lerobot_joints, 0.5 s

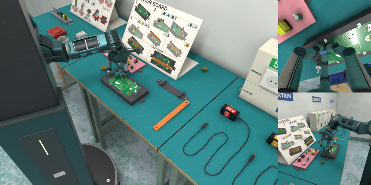R joints 96 8 88 36 -77 119, 111 -381 42, 3 2 -100, -81 58 -1, 8, tips 0 -11 151, 10 6 151, -12 7 151. Torso joints 828. Base. Camera -715 -174 754, 66 -24 -71, -36 -93 -2
{"j1.pos": 95.6, "j2.pos": 8.0, "j3.pos": 88.0, "j4.pos": 36.3, "j5.pos": -77.3, "j6.pos": 118.6, "grip.pos": 5, "thumb_x.pos": 0.0, "thumb_y.pos": -11.1, "thumb_z.pos": 151.4, "index_x.pos": 10.5, "index_y.pos": 6.0, "index_z.pos": 151.3, "middle_x.pos": -11.8, "middle_y.pos": 6.8, "middle_z.pos": 151.0, "t1.pos": 827.7, "forward.pos": 0.0, "left.pos": 0.0, "turn_left.pos": 0.0}

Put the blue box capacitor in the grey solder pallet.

{"j1.pos": 95.4, "j2.pos": 8.1, "j3.pos": 86.8, "j4.pos": 36.4, "j5.pos": -76.3, "j6.pos": 118.1, "grip.pos": 0, "thumb_x.pos": 0.0, "thumb_y.pos": -7.8, "thumb_z.pos": 149.9, "index_x.pos": 8.2, "index_y.pos": 3.9, "index_z.pos": 149.8, "middle_x.pos": -8.7, "middle_y.pos": 2.7, "middle_z.pos": 148.9, "t1.pos": 827.7, "forward.pos": -0.3, "left.pos": 0.0, "turn_left.pos": 0.0}
